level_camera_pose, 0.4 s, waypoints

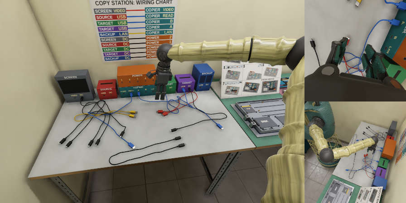R 38 498 662, -11 99 -1, -9 0 100, 52. Base. Head -18 40. Camera 1413, 0 64 77, 100 0 0
R510624415489599499491500600052 B500500500 E500500

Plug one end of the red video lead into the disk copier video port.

R517624413491599495453500588051
